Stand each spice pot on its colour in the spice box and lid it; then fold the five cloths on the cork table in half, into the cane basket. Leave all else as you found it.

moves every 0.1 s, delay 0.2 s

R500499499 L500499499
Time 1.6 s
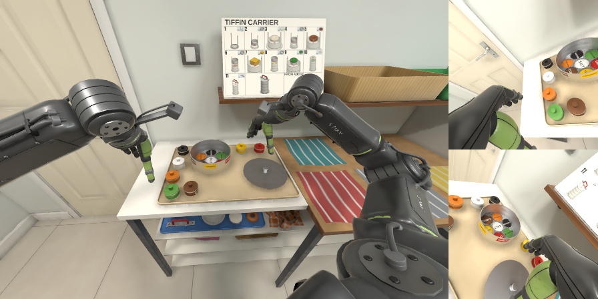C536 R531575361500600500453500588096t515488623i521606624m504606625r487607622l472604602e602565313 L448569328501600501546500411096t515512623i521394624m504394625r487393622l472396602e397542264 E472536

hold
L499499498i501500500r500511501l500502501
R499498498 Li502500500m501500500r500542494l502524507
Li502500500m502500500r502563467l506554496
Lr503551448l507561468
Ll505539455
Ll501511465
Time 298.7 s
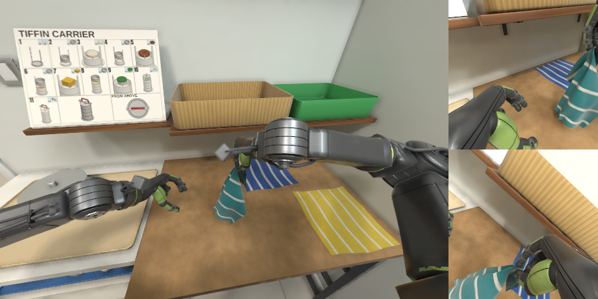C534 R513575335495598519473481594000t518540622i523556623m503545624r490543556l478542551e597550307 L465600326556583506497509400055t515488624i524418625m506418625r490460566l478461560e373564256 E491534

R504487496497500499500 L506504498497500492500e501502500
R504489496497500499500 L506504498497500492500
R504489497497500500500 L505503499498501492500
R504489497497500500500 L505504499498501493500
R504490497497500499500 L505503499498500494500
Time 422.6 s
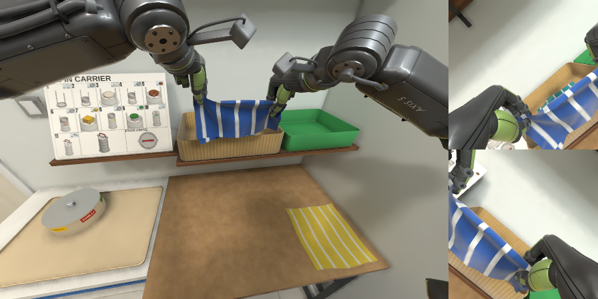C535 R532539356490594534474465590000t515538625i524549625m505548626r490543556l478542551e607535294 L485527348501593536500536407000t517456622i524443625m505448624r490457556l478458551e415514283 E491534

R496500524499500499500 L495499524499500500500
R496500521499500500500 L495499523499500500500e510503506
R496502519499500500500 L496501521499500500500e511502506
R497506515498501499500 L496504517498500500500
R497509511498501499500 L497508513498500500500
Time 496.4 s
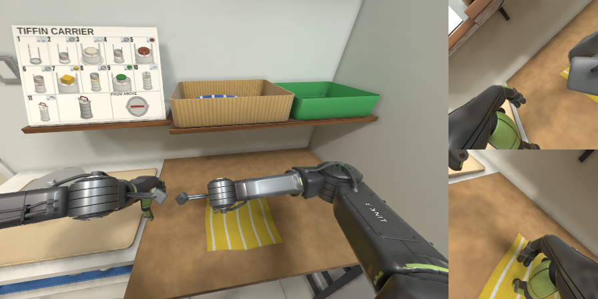C534 R493623334500600500485500599030t514524624i524569625m506570625r490540566l479539559e574571316 L447601323500599510500510401076t515499624i524408625m507408625r490460566l478461559e377545262 E491534

R523496498500498500500 L517503500
R524496498500498500500t500494500i500506500m500506500 L518503500499500500500
R525496498500498500500 L519502500499500500500
R525496498500498500500t500494500i500506500m500506500 L521503500499500500500
R525495498500498500500 L522504499498500501500
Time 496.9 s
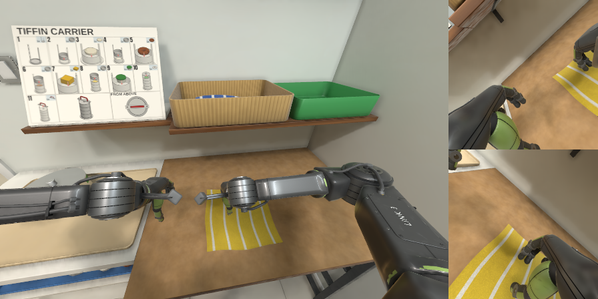C534 R505622334500600500481500598046t515517624i524577625m506577625r490540566l479539559e587569311 L456603324500600508500508400076t515499624i524408625m507408625r490460566l478461559e383544271 E491534

R525494498t500494500i500505500m500505500 L523504500
R525493498500498500500 L523504500499500500500e521498520
R523492497t500495500i500505500m500505500 L523504500499500499500e521496518
R522491496500498500500t500497500 L523504500498500500500e521499518
R521491496500498500500t500496500i500504500m500504500 L523504500
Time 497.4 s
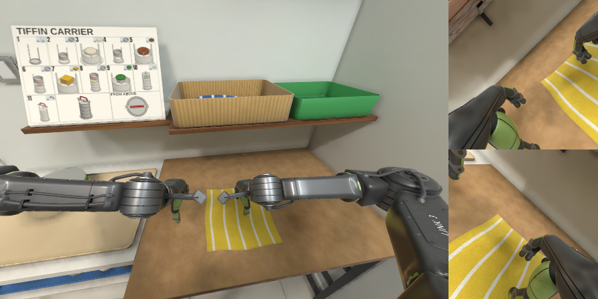C535 R518619333500600500478500598059t515509624i524584625m506584625r490540566l479539559e601566303 L468606324500600505500505400076t515499624i524408625m507408625r490460566l478461559e394543282 E491534

R521491497 L523504500499500500500
R520492497500498500500t500497500i500503500m500503500 L522504499499500500500
R518493497 L520504499499500500500
R517493497499499500500t500497500i500503500m500503500 L519503499499500499500
R516492497500499500500 L517503500499500500500
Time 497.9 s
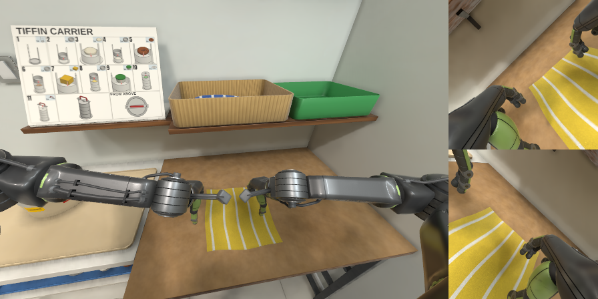C534 R530614331500600500475500597069t515505624i524589626m506589625r490540566l479539559e612563294 L482609324499600502500502400076t515499624i524408625m507408625r490460566l478461559e405544291 E491534

R515492497500498500500t500497500i500503500m500503500 L516503500499500500500e517499509
R514493497 L515502500499500500500
R512495497 L512501500499500500500
R506497498 L506501499
hold
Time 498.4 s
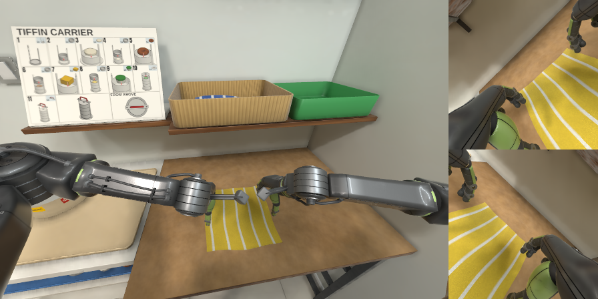C534 R538612331500600500473500596075t515502624i524592626m506592625r490540566l479539559e619561285 L489611324499600500500500400076t515499624i524408625m507408625r490460566l478461559e414545296 E491534

hold
hold
hold
hold
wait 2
R499504500 L499503501
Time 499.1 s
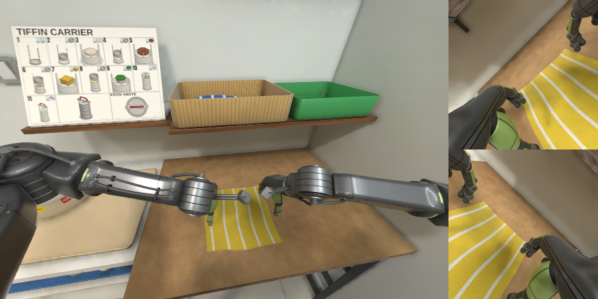C534 R538612331500600500473500596075t515502624i524592626m506592625r490540566l479539559e619561285 L490611324499600500500500400076t515499624i524408625m507408625r490460566l478461559e414546296 E491534

R498509502 L498508504501501500500
R497511504 L498511506501502500500
R497511504 L498512507500502499500
R496513504 L498513507500502499500
R496514505 L498514507501502500500
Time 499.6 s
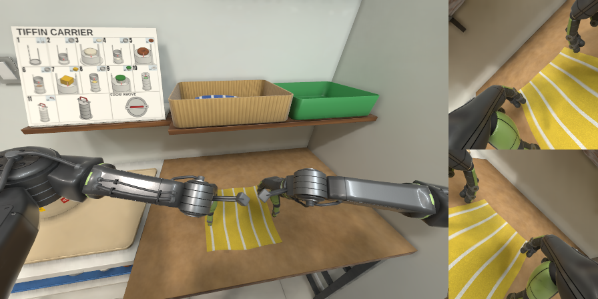C534 R537617332500600499473501596075t515502624i524592626m506592625r490540566l479539559e618563286 L489616327500600500497500400076t515499624i524408625m507408625r490460566l478461559e414549296 E491534

R497515506 L499514507501503500500
R497514505 L499515508501503500500
R497514503 L498514506
R498513503 L498513504e502507501
R499511501 L499512502e501506501
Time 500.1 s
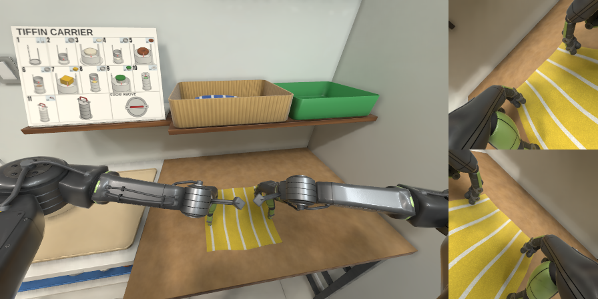C535 R536625335500600499473501596075t515502624i524592626m506592625r490540566l479539559e616566288 L489624332500600501493501400076t515499624i524408625m507408625r490460566l478461559e413554296 E491534

R499509501 L500510501e501506501
R499505500 L499505500e502503501
R499501499 L499501499500501500500
hold
hold
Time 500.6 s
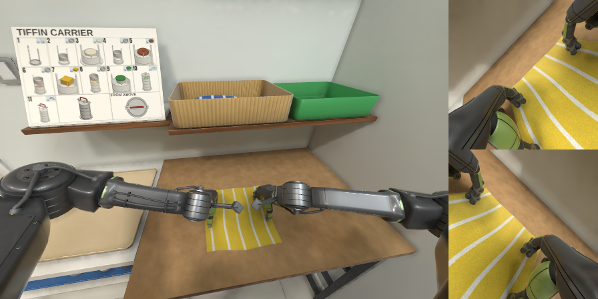C535 R536630336500600500473500596075t515502624i524592626m506592625r490540566l479539559e615569289 L489629333500600501493501400076t515499624i524408625m507408625r490460566l478461559e414557297 E491534

L499499499
hold
hold
R499498500
hold
R499498499
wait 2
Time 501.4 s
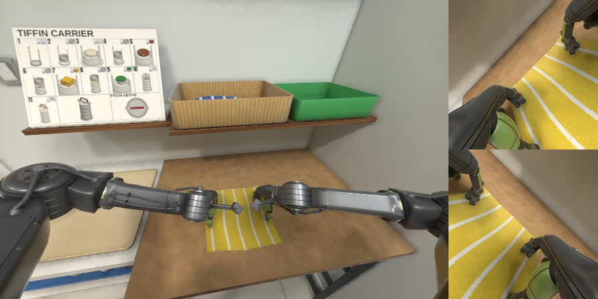C535 R535630336500600500473500596075t515502624i524592626m506592625r490540566l479539559e615569289 L489630333500600501492501400076t515499624i524408625m507408625r490460566l478461559e414557297 E491534

R500500499 L499500499
R500502499 L499502499
R499503499 L500503499
R499503499 L500503499
R499504499 L499504499
R500504499 Lt501499500m500499500
R500505499 L499504498
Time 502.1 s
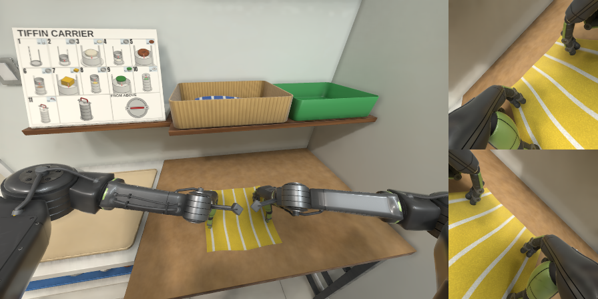C534 R535631336500600500473500596075t515502624i524592626m506592625r490540566l479539559e615569289 L489630333500600502492502400076t514499624i524408625m506408625r490460566l478461559e414558297 E491534

Ri499501500m500501501
R500504499 L499505499
hold
Rt501500501 L499504499t502499501m500499501
Rm500502501
hold
Rm500503501
Rt501502500i500499500m500499500
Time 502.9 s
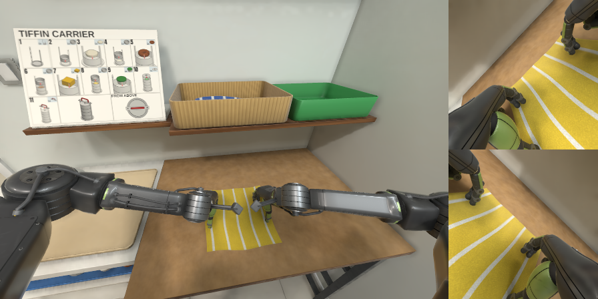C534 R535631337500600500473500596076t515501625i523593626m506591625r490540566l479539559e615569290 L489630333500600502492502400076t514499625i524408625m506408625r490460566l478461559e414558297 E491534

Rt501506500i500497500m500496500r500501498l500500498
Rt501511500i500495500m500494499r500500497
Ri500495501m500493500l501500497 Lt502498500m500498501
Rt501509500i500497500m500495500r500500497
Rt501506500r500500497l501501498
Rt501504500l500500498 Lt503498500
Rt501503500m500498500r500501498l500501498
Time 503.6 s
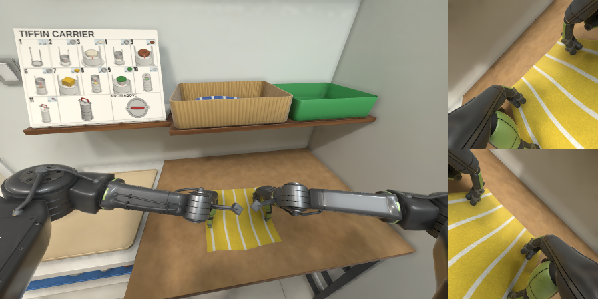C534 R535631337500600500473500596068t515504624i523589625m506586625r490540561l479540555e615569290 L489630333500600502492502400076t514499624i524408625m506408626r490460566l478461559e414558297 E491534

Rr500501500 Lm500498500
Rt501507500i500496500m500497500l500500501 Lt501494500i500506500m500504500
Rt501514500i500493500m500494500l500500501 Lm500505500
Rt501521499i500489500m500490499r499501498l500500499 Li500506500
Rt501521499i500489500m500490499l500501498 Lt500493500i500506500
Rt502520498i500489499m500491499r500501497 Li500506500m500505500
R501504499t502517498i499488499m500492499r500501498l500501498 Lt501493500i500505500m500501500
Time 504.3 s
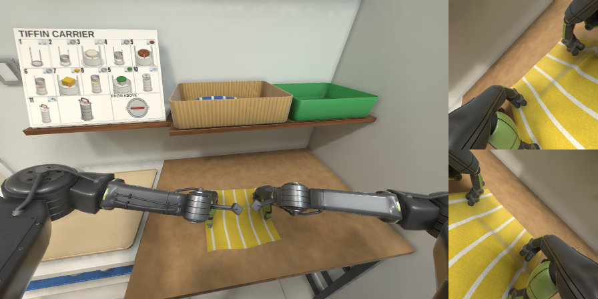C534 R535631337499600500473500596049t515515624i524583625m506577624r490542559l478541554e615569290 L489630333500600502492502400070t514497624i524415625m506409625r490460566l478461559e414558297 E491534

Rt501514498i499488499m500492499r500501498l500501498 Lt501493500i500505500
Rt501511498i499488499m500492499r500501498 L499505498i500505500m500499500
R501504498499500499500t500508498i499488498m500493499 Lt501492500
Rt500506498i499488498m500494499 L499504498t501497501i500505500
R501504497t500505499i499489499m500494500
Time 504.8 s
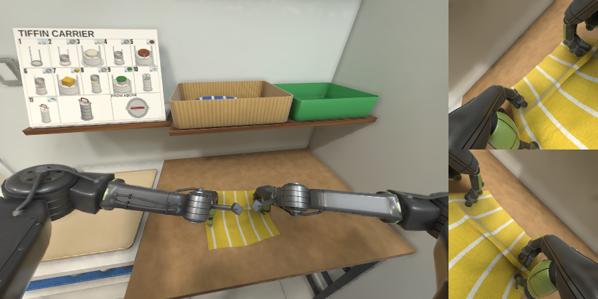C534 R535632337499600501473499596018t517536621i524572625m506565623r490543556l478542551e615569289 L489630333500600502492502400066t514495624i524418625m506410625r490460566l478461559e414558297 E491534

R501504497t499491504i500504501m500502503r500498507l501497506 Li499505500
R500499499500500500500t499492504m500501503r500497510l501497508 L499499499500500500500t501499500i499505500
Rt499495503m500499502 Li499505500
Rt499501501 Li500505500
Rt499503501m500497501 L500500499i500505500
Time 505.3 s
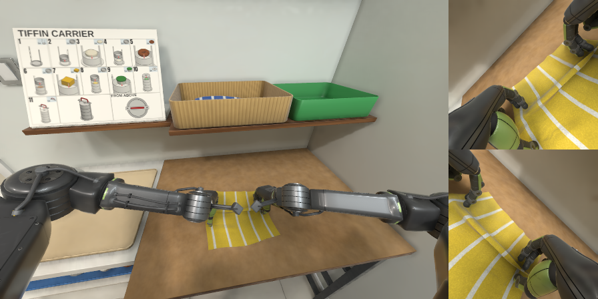C534 R535631337499600501473499596020t516532624i523573625m506561624r490540565l479539558e615569289 L489630333500600501492501400062t515494624i524424625m506409625r490460566l478461559e414558297 E491534

Rt499504500m500496500 Li500505500
Rt500505500m500496500 Li500505500
Rt500506499m500495500 Li500505500
Rm500495500 Li500506500
Rt500505500m500495500 Li500506499
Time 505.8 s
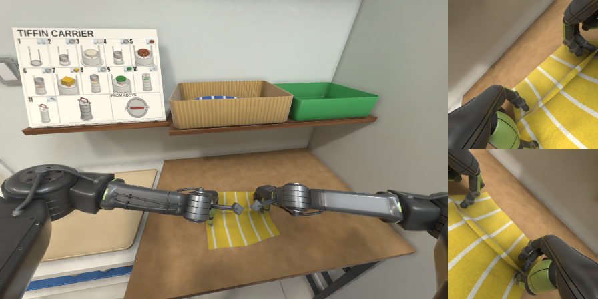C534 R535631337499600501473499596012t515538624i523574625m506556625r490540566l479539559e615569289 L489630333500600502492502400059t515494624i524429626m506409625r490460566l478461559e414558297 E491534

Rm500495500 Li500507499
Rt500503500m500500499 Li500506499
Rt500506499m500500499 Li500504500
Rt500507499 Li500504500
Rm500500501 Li500504500
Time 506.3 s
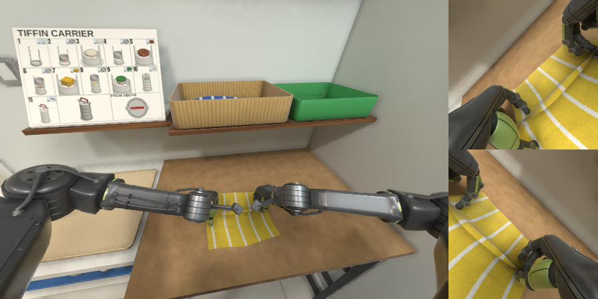C534 R535631337499600501472499596008t515541625i523574625m507556625r490540566l479539559e615569289 L489630333500600502492502400055t515493624i524437625m506409625r490460566l478461559e414558297 E491534

Rt500504499 Li499505500
Rt501507497i500497500m500496499r500500499 Li499505500
Rt501514494i500493499m499493497r500500497l500500498 Li499506500
Rt502519492i499491499m499491496l501500497 Li500507499
Rm499491496r500500497 Li500507499
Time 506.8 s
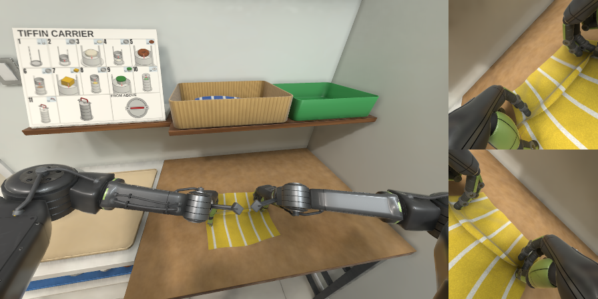C534 R535631337499600501473499596005t515543624i523571625m507556625r490540565l479539559e615569289 L489630333500600502492502400054t515493624i524440626m506409625r490460566l478461559e414558297 E491534

Rr500500497l501501497 Li500507499
Rm500490495r500500497 Li499506499
Rr500500497l500500498 Li499506499
Rt500515493r500500497l500500498 Li499506499
Rl500501498
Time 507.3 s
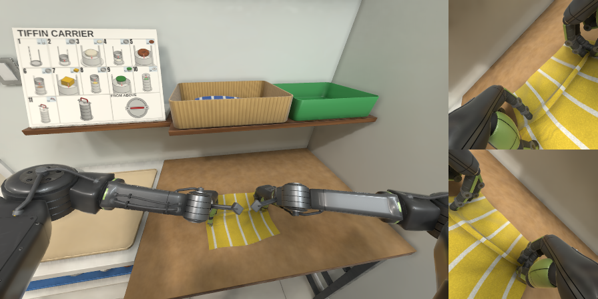C534 R535631337499600501473499596000t517547623i523565624m507556625r490540560l479540554e615569289 L489630333500600502492502400050t515493624i524448626m506409625r490460566l478461559e414558297 E491534

Rm498489496r500501498l500501498 Lt500493500i499502499m500503500
Lt500488500i499503499m500505500r500500499l501500499
Rt499508496m499493497r500500501l500500501 Lt500491500i500494501m500505500
Rt498493501i501500501m500501499l501498503 Lt500497500i502481502l501500500
Rt497481502m501508500r500500505l500499506 Lt500503500i501470501m500502500r500500501l500500501
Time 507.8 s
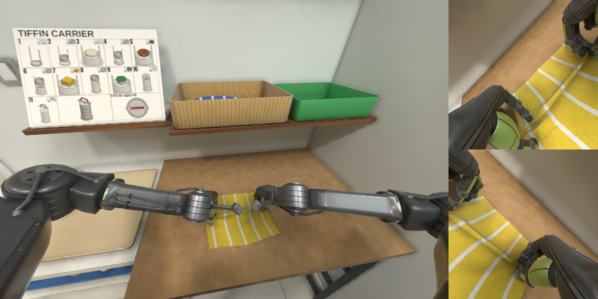C534 R535631337499600501473499596000t518549622i522565624m506556625r490540558l478541552e615569289 L489630333500600501492501400040t515487624i523451625m506413625r490460565l479461559e414558297 E491534

Rt497479502m500509500r500500505l500499504 Lt500504500i501470500
Rt498484501m500510501 Lt500505500i498475499
Rt499489501m500507501l500500502 Lt500503500i498478497
Rt499492501m500502501r500500502 Li498484497
Rt499493501 Li499488498
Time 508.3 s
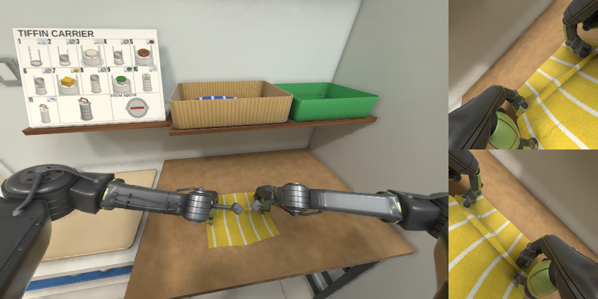C534 R535631337499600501473499596020t515531624i523564625m506566625r490540564l478539558e615569289 L489630333500600501492501400060t515490624i523416625m506414625r490460566l479461560e414558297 E491534

R499501498m500499500r500500502l501500501 Li500493499m500502500
R499502498t500495501m500499500 Li501496500m500503500
Rt500497500 L499501499t501503500i501498501
R500503498t501504500i500499500m500497499 Li501499501m500504500
Rt501509498i500496499m500495498r500500497l500500498 L499502499i501501501
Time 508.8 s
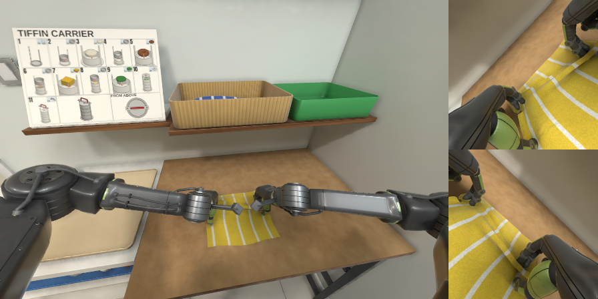C534 R535631337499600501473499596023t514527624i523565625m506566626r491540566l479539559e615569289 L489630333500600502492502400064t515490624i523408623m506414625r490460566l479461560e414558297 E491534

Rt502514497i499495499m500494498 Li501502501
R500502500t502511498l501500497 Li500502501m500503500
Rt501506499i500498500r500500497 L499503499i500503501
R500502499t500498501m500500501l501500497 Lt501503501i500503501
Rr499500497
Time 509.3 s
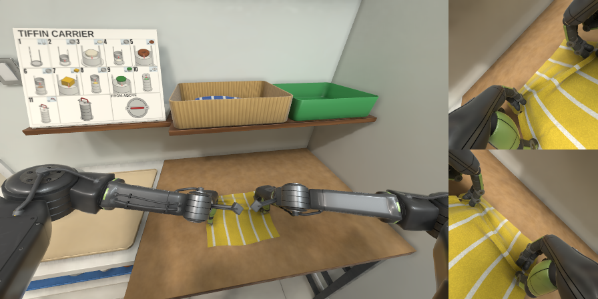C534 R535632337499600501472499596006t516539622i523560624m506560623r491540563l479539557e615570289 L489630333500600502492502400062t515491624i524412625m506416625r490460566l479461560e414559297 E491534

Rt500496501i500501501r499501498l500501498 Li500502500
hold
Rt499496502r500501501l500501501 Lt500499500i500499500m500502500
Rm500501501l500500502 Lt500494500i500501500m500504500r500500498l500500498
Rr500500503 Lt501492499i499502500m500505499r500500497l501500497
Rm500500501l500499502 L499503499
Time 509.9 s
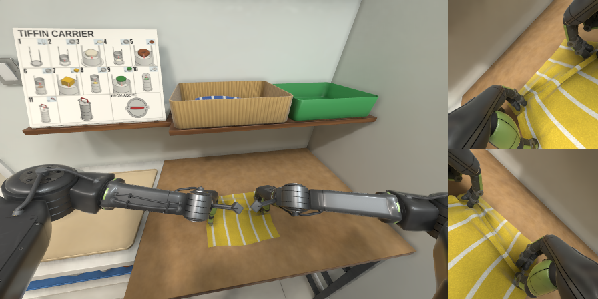C534 R535631337499600501473498596008t516537623i523559625m506561625r490541561l479540555e615570289 L489630333500600501492501400059t515490625i524415626m506418625r490460566l479461559e414558297 E491534

Rr500500502 Lt501494500i500502500m500503500r500500497l501499497
Rr500500502l500500502 Lt500496500r500500497
Ri501500500 Lt500498500
Rt500502499i500497500m500497499 Lr500499499
Rt500509497i499494499m500494498r500500498l501500498 Lr500499500l500500501
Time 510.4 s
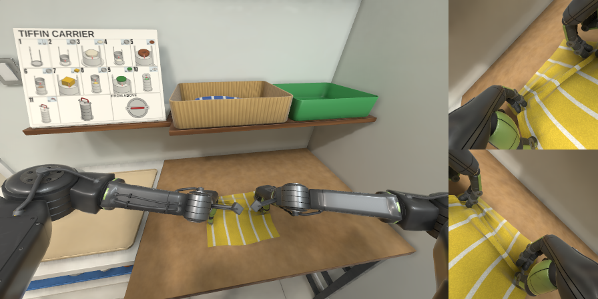C534 R535631338499600501473498596008t516537623i524559625m506560625r490541564l478540558e615570290 L489630333500600501492501400054t515488624i524416626m506422625r490460561l479460555e414559297 E491534

Rt501515494i499492497m500491496r500500497 Lt500498500r500500501
R500504498t501513495i499492497 Lr500500502l500501502
Rr500500497l500500498 Lt500499500
Rm499495498l500500498 Lr500500502l500501502
Rr500500497l500501498
Ri499493498r500501497l500501498
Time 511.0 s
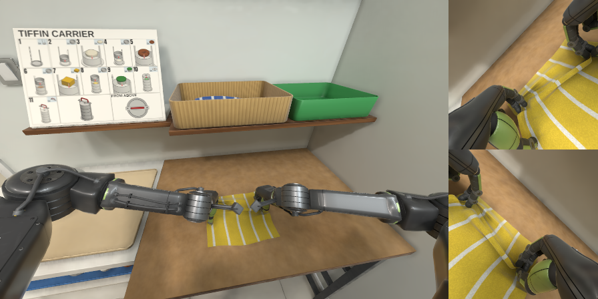C534 R535632338499600501473498596000t517543621i523557624m506556624r490540560l479540554e615570290 L489630333500600501492501400054t515488624i524417626m506422625r490459564l479461558e414559297 E491534

Rl500501498
Rl500501498
Rt500510497m500494498r499501499 Lr500500501
Rl500501499
R500504498r500501499
Rt501511496i498492498m500494497r500501499
hold
Rm499493497
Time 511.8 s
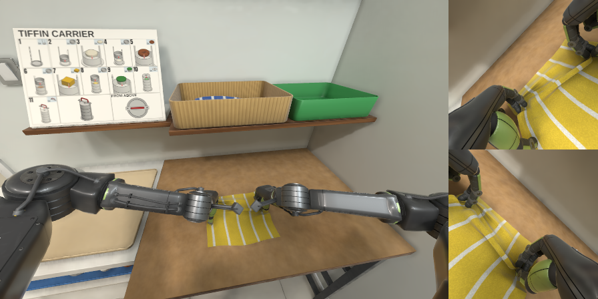C534 R535631338498600502473498596000t516543622i523556625m507555624r490543556l478542551e615570290 L489630333500600502492502400054t515488624i524417626m506422625r490460565l478461558e414559297 E491534

Rt501512495i499492497
hold
Ri499492497
L499500499
R500504497 L499496499498500500500
L499492500497499500500m500499500l501500501
L499488501497499500500t500502500i500499500m500497500
L499488502497500500500t500503500m500494500r500500501l500500501
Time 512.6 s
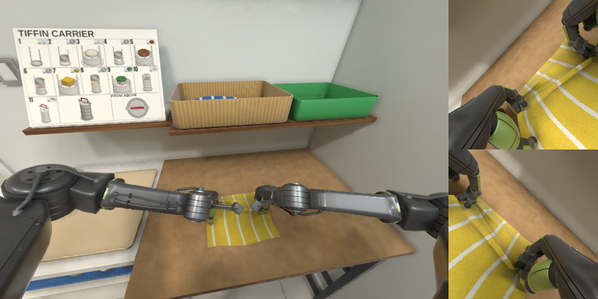C534 R535631338499600502473498596000t516543622i523555625m506555624r490543556l478542551e615570289 L489630333500600499492499400053t515487624i524417626m506422625r490460565l478461558e414558297 E491534

L499489504496500500500t500503500i500498500
L498492508495500501500
L498493511494500501500
L498495512493500500500
L497495513493500500500e506494502
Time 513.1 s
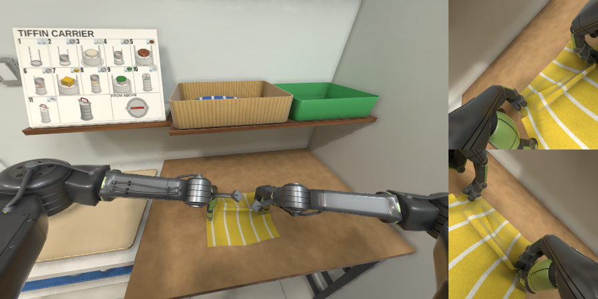C534 R535631338499600502473498596000t516543622i523555625m506555624r490543556l478542551e615570289 L489625335499600491493491401059t515490624i524416626m506416625r490460566l478461559e415554297 E491534

L498497511494500500500
L499500508496500500500
L498505504498500500500
L498508501499500500500
L499509500
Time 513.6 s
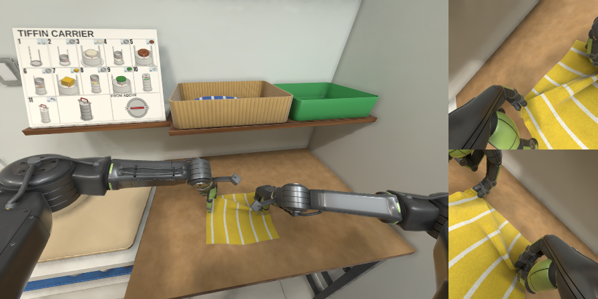C534 R535631337499600502473498596000t516543622i523555625m506555624r490543556l478542551e615570289 L488624341499598480493480402059t515490624i524416626m506416625r490460566l478461559e417554298 E491534

L499508500
L499506499i499500499
hold
hold
hold
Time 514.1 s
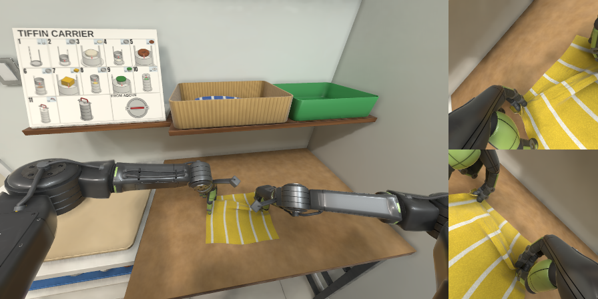C534 R535631337499600502473498596000t516543622i523555625m506555624r490543556l478542551e615570289 L488628341499598480493480402059t515490624i524416625m506416625r490460566l478461559e417556298 E491534

hold
L499497502
L499496504i500500501
L498497505
L498499505
L499501503
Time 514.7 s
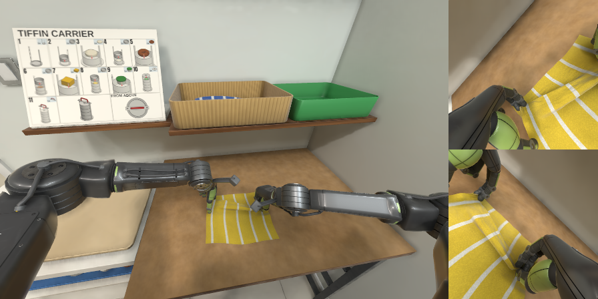C534 R535631337499600502473498596000t516543622i523555625m506555624r490543556l478542551e615570289 L487627343498598480493480402060t515490624i523415625m506416625r490460566l478461559e417556298 E491534

L499501501
L499501500
L499500499
hold
hold
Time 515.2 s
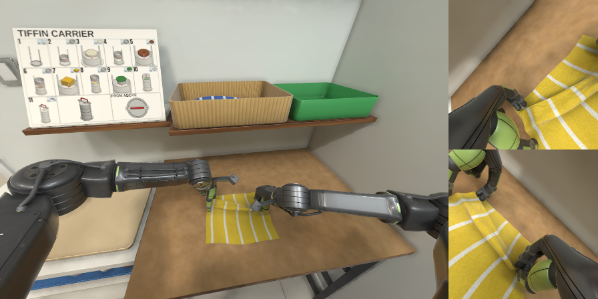C534 R535631337499600502473498596000t516543622i523555625m506555624r490543556l478542551e615570289 L487628344499598480493480402060t515490624i523416626m506416625r490460566l478461559e418556298 E491534

hold
L499500499
hold
L499501499i501500499
hold
hold
L500501499
hold
L500501498i500500501
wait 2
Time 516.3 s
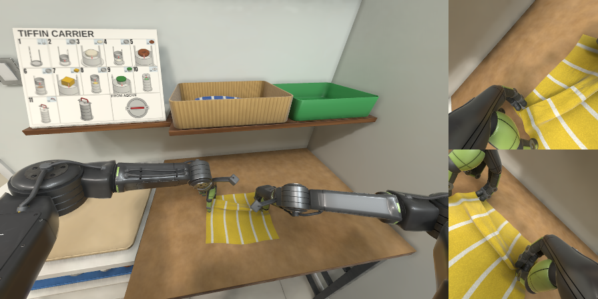C534 R535632338499600502473498596000t516543622i523555625m506555624r490543556l478542551e615570289 L487628344499598480493480402059t515490624i524416625m507416625r490460566l478461559e418557298 E491534

hold
R500503498 L499502500
L500501501
R500502500 L500501503
R500501501 L500501504i500498500
R500501501 L501501506i500496500
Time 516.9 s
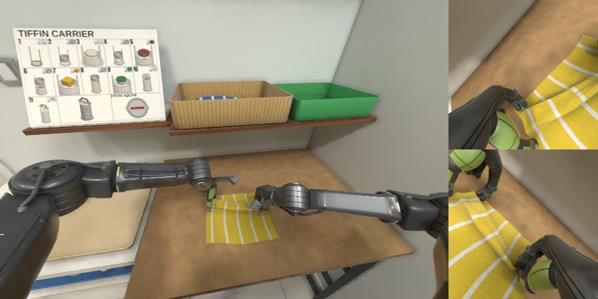C534 R535631338499600501473498596000t516543622i523555625m506555624r490543556l478542551e615570290 L487628345499598480493480402058t515490624i524419625m506416625r490460566l478461559e418557298 E491534

R499501502 L501502507i500494500
R499501504 L501502508m500498501
R500500505 L500502509i500492500
R500500505 L500502510i501492500m500497501
R499501505 L500502510i501491500
